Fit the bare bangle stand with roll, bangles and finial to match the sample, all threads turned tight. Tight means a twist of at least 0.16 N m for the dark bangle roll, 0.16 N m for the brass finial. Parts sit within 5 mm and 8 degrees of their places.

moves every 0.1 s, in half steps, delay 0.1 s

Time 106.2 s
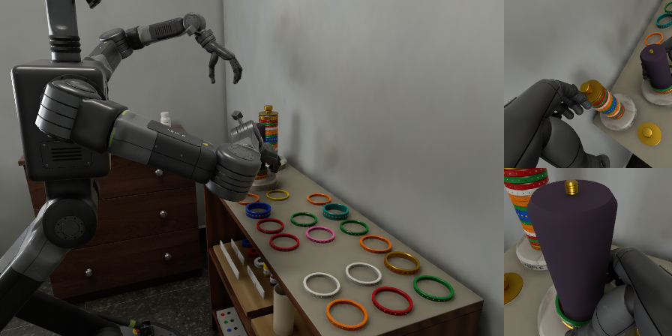C519 R505595542472581552588500547088t515496624i522599625m504598625r487598622l472596607e491558425 L476529590500600500402500518067t515494624i521412625m504412625r487412621l473410608e377497603

R506492485496500499500
R518482464491500495500
R527474438484502492500
R533470416476506489500
R528478402473510488500
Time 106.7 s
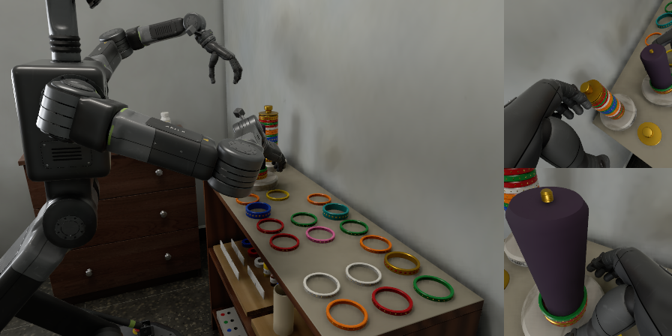C519 R510592531477587544589500545089t515495624i521599625m504598625r487599621l473595607e494552419 L476529590500600499402500518067t515494624i521412625m504412625r487412621l473410608e377497603

R515490395472514490500
R504504391473516492500
R500508389475520493500
R498510389473522492500
R497510386472522494500
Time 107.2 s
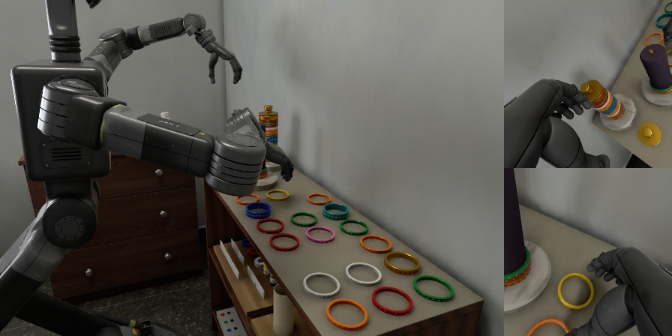C519 R513592504490596526595502531089t515495624i521599625m504598625r487599621l473595607e494546404 L476529590500600500402500518067t515494624i521412625m504412625r487412621l473410608e377497603

R498512389472520494500
R498514389477520494500
R498520390479518494500
R500526391479518494500
R499528404481514495500
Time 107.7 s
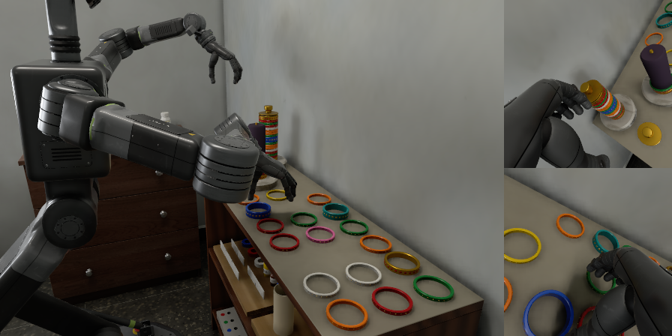C519 R513597476498600507599501514089t515495624i521599625m504598625r487599621l473595607e490544389 L476529590500600499402500518067t515494624i521412625m504412625r487412621l473410608e377497603

R499526427486512497500
R498518452492508499500
hold
R500502494498500499500
hold
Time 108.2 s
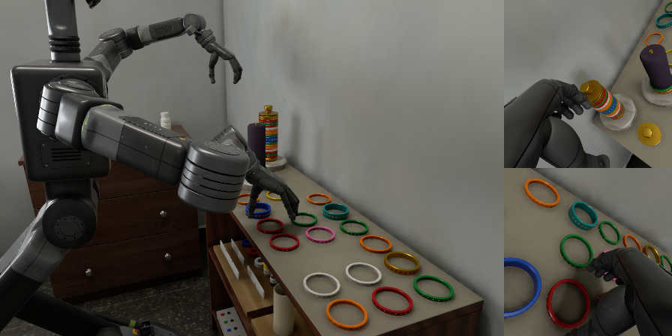C519 R513601465500600500600500509089t515495624i521599625m504598625r487599621l473595607e487544383 L476529590500600500402500518067t515494624i521412625m504412625r487412621l473410608e377497603

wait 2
R499498497
R499508497t500506500i500494500m500493501r500494500l500494502
R497528497t500511500i500489500m500488501r500488500
R497542497t500511500i500489500m500488500r500487500l499494501
R497538497t500501500i500499500m500500499r500494500l499501500
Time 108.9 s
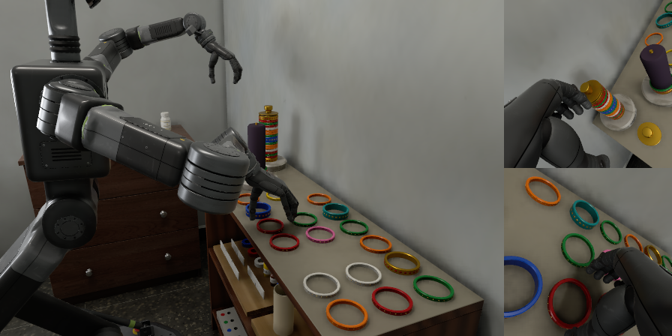C519 R513605465500600500600500509071t515503625i521590625m504589626r487590621l474587610e486546384 L476529590500600500402500518067t515494624i521412625m504412625r487412621l473410608e377497603

R498526499t500508500i500496500m500498500r500496500l499501499
Rt500504500i500501500m500497500
Rt500499500m500499501l500499499
Rt501506500i500496500m501498500r500499500
Rt501514500i500490500m501497500
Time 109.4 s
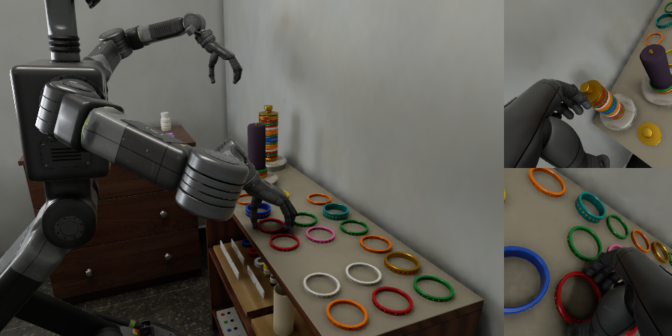C519 R513609465500600500600500509067t515506625i521589625m504587625r487584621l473586609e486547384 L476529590500600500402500518067t515494624i521412625m504412625r487412621l473410608e377497603

Rt501520499i500488500m501495500
R499488497i500490500
R500462500t502521498i499488500m500494500r500497500l500498500
R500434513500496500500i499486499m500493499
R497416531500494500500t502519498
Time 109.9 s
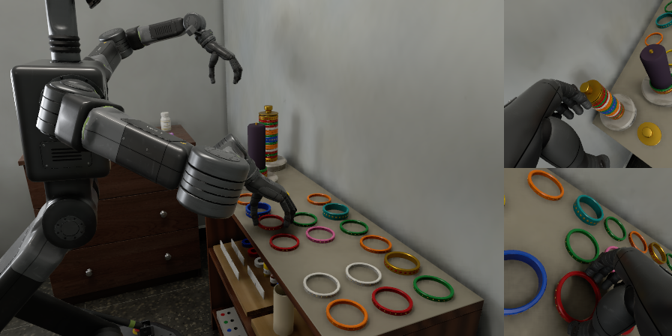C519 R513603466500600500600500510063t515509625i521589625m504586625r487582621l473584609e487545384 L476529590500600500402500518067t515494624i521412625m504412625r487412621l473410608e377497603

R493412553500490500500
R490416573500488500500
R490424584500486500500t502518499i500488500m500495500
R491424588500484500500
R489424588500484500500t501517499i499489500m500496500
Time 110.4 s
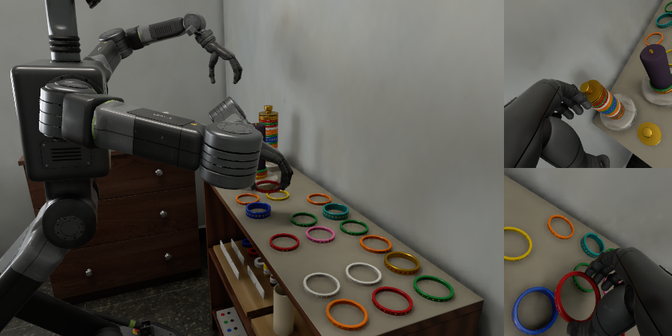C519 R511583483500600500598500520064t515508625i521588625m504586625r487581621l473584609e494537399 L476529590500600500402500518067t515494624i521412625m504412625r487412621l473410608e377497603

R489424588500484500500t501516499
R490426586502484501500
R490424586503484499500
R488424585501486498500
R488426585501486498500
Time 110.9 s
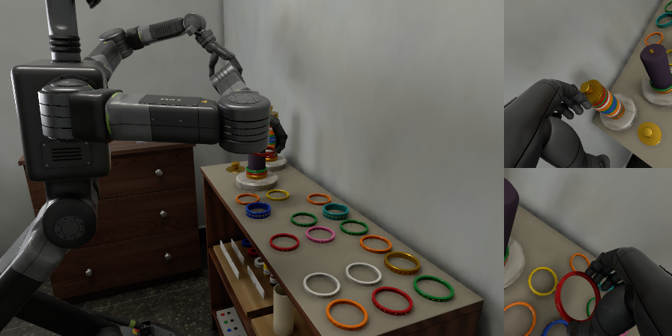C519 R509564506500600500594500533064t515508625i521588625m504586625r487581621l473584609e498528419 L476529590500600500402500518067t515494624i521412625m504412625r487412621l473410608e377497603

R488432589500486500500
R489440594502486501500
R488454602502486501500
R488474607503488499500
R487488598501490498500
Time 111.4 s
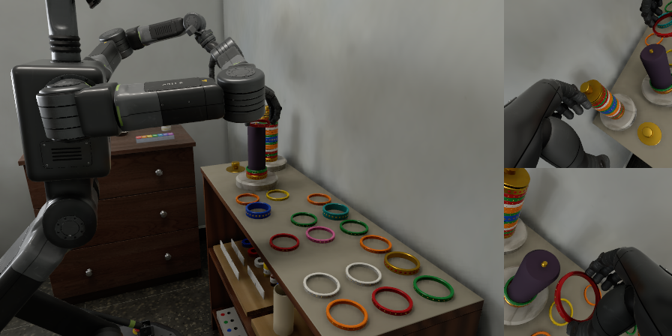C519 R506552531499600500590501544064t515508625i521588625m504586625r487581621l473584609e495519442 L476529591500600500402500518067t515494624i521412625m504412625r487412621l473410608e377497603

R491494578501492498500
R493498549
R498498518
hold
hold
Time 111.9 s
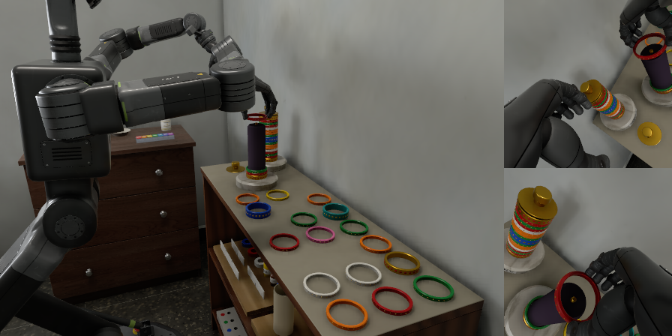C519 R505552542500600500588500547064t515508625i521588625m504586625r487581621l473584609e492518452 L476529590500600500402500518067t515494624i521412625m504412625r487412621l473410608e377497603

hold
R499518497
R500536496
R500544496502500501500
R500538496504500501500t500516499i500488500m500495499
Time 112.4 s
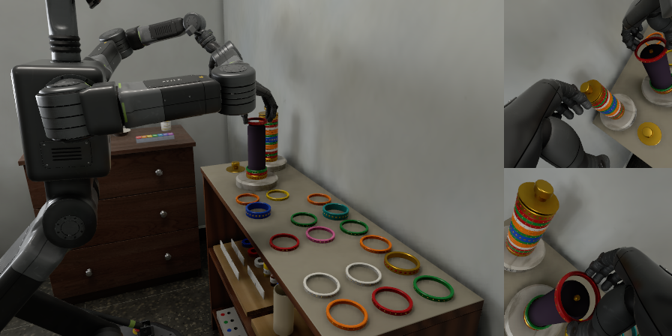C519 R505557542500600500588500547064t515508625i521588625m504586625r487581621l473584609e492521451 L476529591500600500402500518067t515494624i521412625m504412625r487412621l473410608e377497603

R500530494512500507500
R501524492521500512500e512544468
R503522491531500515500
R503526491534500517500
R503528491535500519500
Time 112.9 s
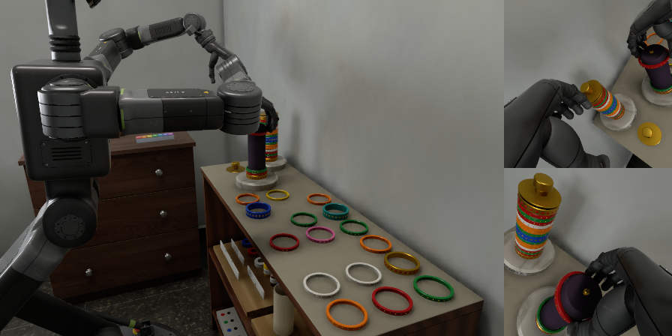C519 R505564542490598519588500547064t515508625i521588625m504585625r487581621l473584609e495532442 L476529590500600500402500518067t515494624i521412625m504412625r487412621l473410608e377497603

R503528491535500519500
R501528492535500519500
R501532492534500517500
R501540492532500516500
R500552494527500514500
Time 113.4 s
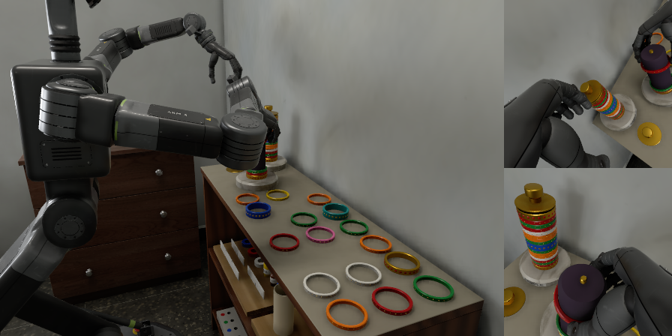C519 R506572541476586546588500547063t515508625i521588625m503585625r487581621l473584609e495546429 L476529590500600500402500518067t515494624i521412625m504412625r487412621l473410608e377497603

R500578496517500511500
R499596497
R498594499
R498572499
R498538499
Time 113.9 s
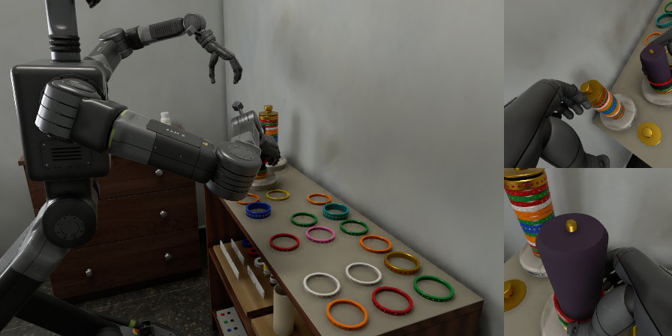C519 R506591541472581552588500547063t515508625i521588625m503585625r487581621l473584609e491559425 L476529590500600500402500518067t515494624i521412625m504412625r487412621l473410608e377497603

hold
hold
hold
Rt500508500i499494500m501498500
Rt500499500i500499500m500499500
Ri500501500m500501500r500501500l500501500
